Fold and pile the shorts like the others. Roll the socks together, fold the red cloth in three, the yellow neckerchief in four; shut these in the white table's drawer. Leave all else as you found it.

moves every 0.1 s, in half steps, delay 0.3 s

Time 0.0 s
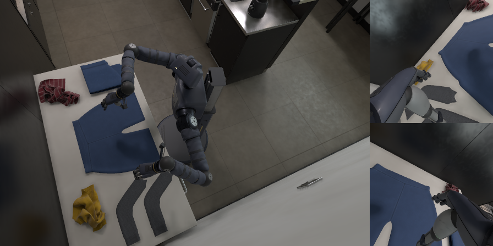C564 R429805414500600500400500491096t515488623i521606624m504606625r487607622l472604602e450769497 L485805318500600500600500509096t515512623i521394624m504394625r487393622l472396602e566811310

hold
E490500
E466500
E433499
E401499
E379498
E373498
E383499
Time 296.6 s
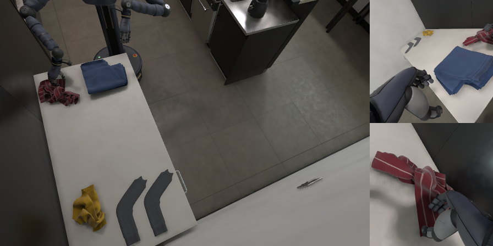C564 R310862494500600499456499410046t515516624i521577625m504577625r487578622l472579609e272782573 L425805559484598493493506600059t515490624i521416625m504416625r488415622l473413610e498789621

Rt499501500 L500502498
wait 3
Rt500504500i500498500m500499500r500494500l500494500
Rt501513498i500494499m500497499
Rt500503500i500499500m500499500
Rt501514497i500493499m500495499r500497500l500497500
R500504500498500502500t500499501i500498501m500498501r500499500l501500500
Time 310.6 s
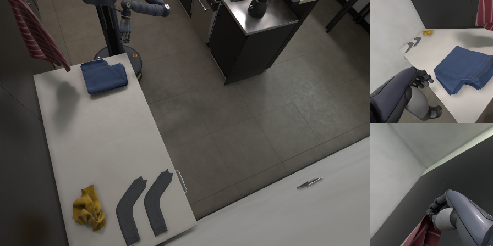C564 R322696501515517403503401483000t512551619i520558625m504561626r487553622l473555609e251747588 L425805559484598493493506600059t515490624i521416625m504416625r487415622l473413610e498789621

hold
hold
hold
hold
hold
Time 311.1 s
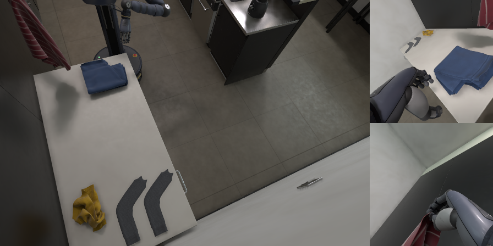C564 R322696501515517403503401483000t512551619i520558625m504561626r487553622l473555609e251747588 L425805559484598493493506600059t515490624i521416625m504416625r488415622l473413610e498789621

hold
hold
hold
hold
hold
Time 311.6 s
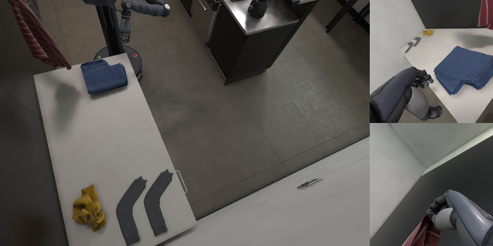C564 R322696501515517403503401483000t512551619i520558625m504561626r487553622l473555609e251747588 L425805559484598493493506600059t515490624i521416625m504416625r488415622l473413610e498789621

hold
hold
hold
hold
hold
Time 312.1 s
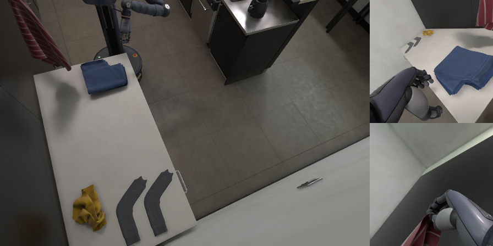C564 R322696501515517403503401483000t512551619i520558625m504561626r487553622l473555609e251747588 L425805559484598493493506600059t515490624i521416625m504416625r488415622l473413610e498789621

E502500
E516503
E541508
E572515
E604522
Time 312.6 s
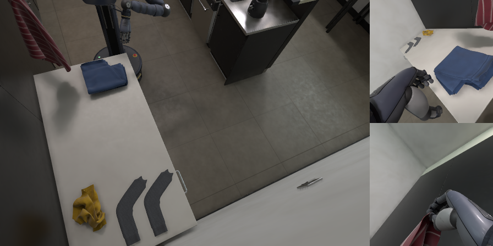C564 R322696501515517403503401483000t512551619i520558625m504561626r487553622l473555609e251747588 L425805559484598493493506600059t515490624i521416625m504416625r488415622l473413610e498789621

E630527
E649531
E658533
E658533
E648531
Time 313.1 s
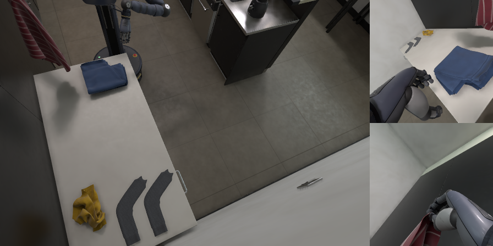C564 R322696501515517403503401483000t512551619i520558625m504561626r487553622l473555609e251747588 L425805559484599493493506600059t515490624i521416625m504416625r487415622l473413610e498789621

E630527
E604521
E571514
hold
hold
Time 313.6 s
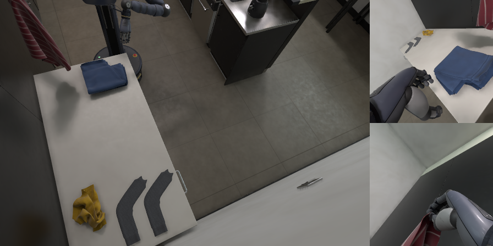C564 R322696501515517403503401483000t512551619i520558625m504561626r487553622l473555609e251747588 L425805559484598493493506600059t515490624i521416625m504416625r488415622l473413610e498789621

hold
hold
hold
hold
hold
R506496504
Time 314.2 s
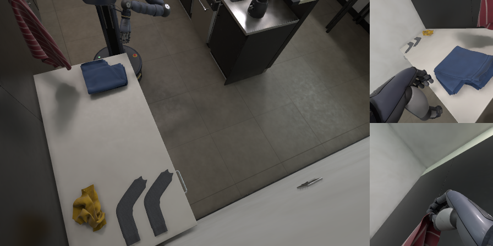C564 R322696501515517403503401483000t512551619i520558625m504561626r487553622l473555609e251747588 L425805559484598493493506600059t515490624i521416625m504416625r488415622l473413610e498789621

R512492511498500501500
R520486517496500501500
R528482520497498503500
R534476527495498504500
R538472532495500504500
R540472533495500504500
R542472532495500504500
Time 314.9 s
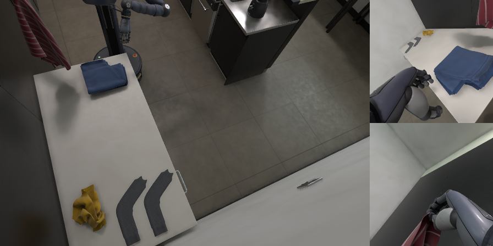C564 R326693504515516402504401484000t512551619i520558625m504561626r487553622l473555609e252746586 L425805559484599493493506600059t515490624i521416625m504416625r488415622l473413610e498789621

R543472534493500504500e518476479
R540472533493498504500e521476480
R535476529495498504500
R529482524497500503500
R523486518
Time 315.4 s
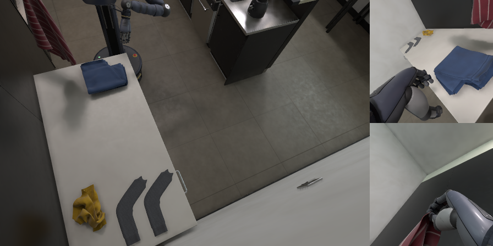C564 R337685513515511402508401490000t512551619i520558625m504561626r487553622l473555609e258740579 L425805559484599493493506600059t515490624i521416625m504416625r488415622l473413610e498789621

R515490512498500501500
R508494506
hold
hold
hold
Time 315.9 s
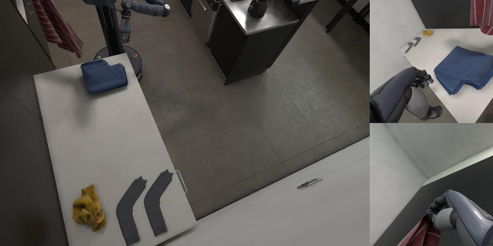C564 R344681518515509402510401492000t512551619i520558625m504561626r487553622l473555609e262738576 L425805559484598493493506600059t515490624i521416625m504416625r488415622l473413610e498789621

hold
hold
hold
hold
hold
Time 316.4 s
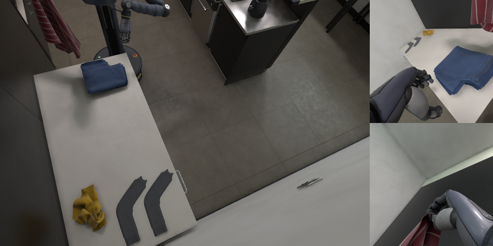C564 R344681518515509402510401493000t512551619i520558625m504561626r487553622l473555609e262738575 L425805559484598493493506600059t515490624i521416625m504416625r487415622l473413610e498789621

E497500
E481499
E453496
E419493
E388490
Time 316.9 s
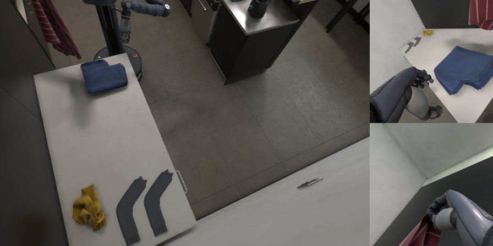C564 R344681518515509402510401493000t512551619i520558625m504561626r487553622l473555609e262738575 L425805559484598493493506600059t515490624i521416625m504416625r488415622l473413610e498789621

E366488
E355487
E358487
E373488
E401491
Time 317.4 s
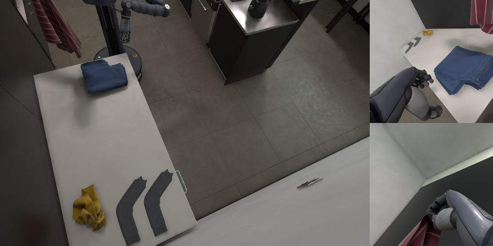C564 R344681518515509402510401493000t512551619i520558625m504561626r487553622l473555609e262738575 L425805559484598493493506600059t515490624i521416625m504416625r488415622l473413610e498789621

E437494
hold
hold
hold
hold
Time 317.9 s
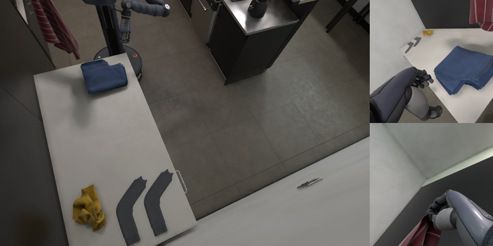C564 R344681518515509402510401493000t512551619i520558625m504561626r487553622l473555609e262738575 L425805559484598493493506600059t515490624i521416625m504416625r488415622l473413610e498789621

hold
hold
hold
hold
hold
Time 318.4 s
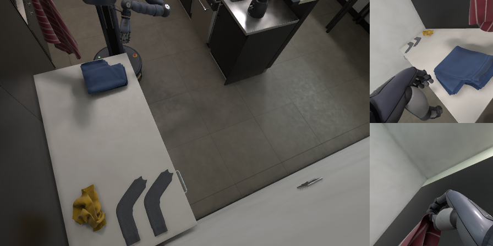C564 R344681518515509402510401493000t512551619i520558625m504561626r487553622l473555609e262738575 L425805559484598493493506600059t515490624i521416625m504416625r488415622l473413610e498789621

B500500504
B500500511
B500500518
B500500525
R504500501 B500500531
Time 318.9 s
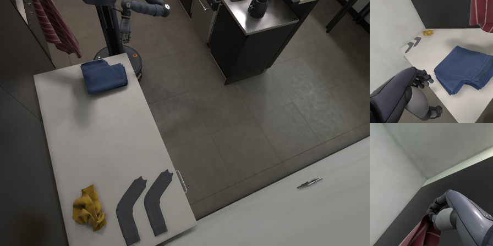C564 R344681518515509402510401493000t512551619i520558625m504561626r487553622l473555609e262738575 L425805559484599493493506600059t515490624i521416625m504416625r488415622l473413610e498789621

B500500537
B500500543
R502500500 L501500502 B500500549
B500500554
B500500559
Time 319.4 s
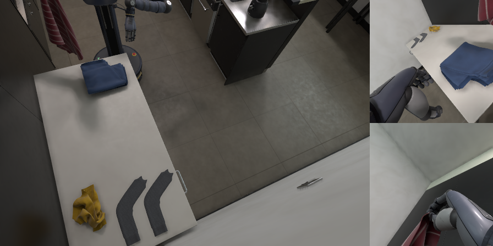C564 R358681516525509404510401494000t512551619i520558625m504561626r487553622l473555609e271738565 L434805564485599491483506598059t515490624i521416625m504416625r487415622l473413610e501789633

R502498501 B500500564
B500500568
B500500572
L502498501 B500500576
R501500503 B500500579
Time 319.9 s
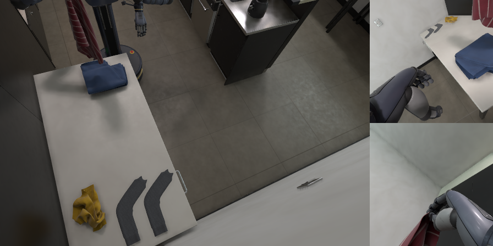C564 R388681516544509411511401496000t512551619i520558625m504561626r487553622l473555609e293738545 L453805579487598489463506593059t515490624i521416625m504416625r487415622l473413610e504789661

R500500503500498500500 B500500581
B500500583
L499500501 B500500585
B500500587
R501498502 B500500587
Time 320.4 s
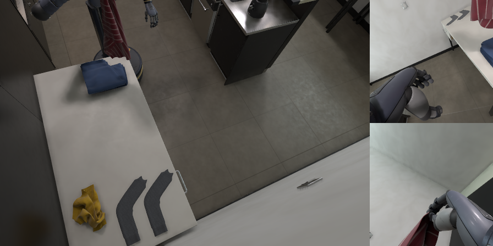C564 R428681526568509427512401499000t511551619i520557625m504561626r487553622l473555609e327738527 L472805605491598485439506579059t515490624i521416625m504416625r487415622l473413610e498789697

B500500587
B500500586
B500500585
B500500584
B500500582
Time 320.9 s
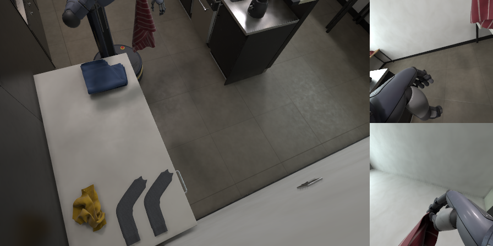C564 R470681553589509455512401503000t511551619i520557625m504561626r487553622l473555609e380738520 L484805642496598483415506553059t515490624i521416625m504416625r487415622l473413610e474789742

R498500501 B500500579
B500500576
B500500572
B500500568
B500500563
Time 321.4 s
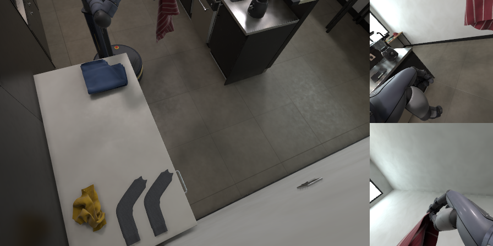C564 R495681583598509481510401506000t511551619i520557624m504561626r487553622l473555609e413738526 L485805673501598483404506528059t515490624i521416625m504416625r488415622l473413610e451789764

R498500498 B500500559
B500500554
L500500498 B500500548
R498498498 B500500542
Rr500499500 B500500536
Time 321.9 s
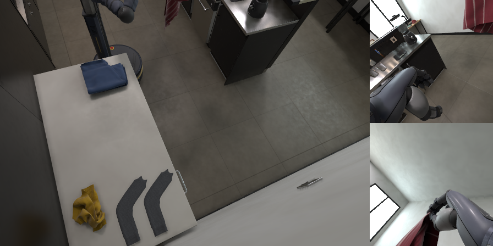C564 R510681616599509506508401509000t511551619i520557624m504561626r487553622l473555609e445738540 L478805700505598483400506503059t515490624i521416625m504416625r487415622l473413610e423789780

B500500530
B500500524
B500500517
R499500496 L500500498 B500500510
hold
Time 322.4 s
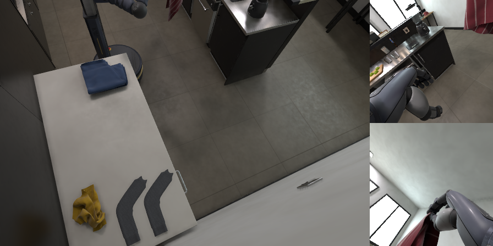C564 R515681638597509521507401510000t511551619i520557624m504561626r487553622l473555609e463738553 L470805716508598485401506488059t515490624i521416625m504416625r487415622l473413610e402789786

B503500498
B507500494
B513500489
B518500485
R506502501 B523500481
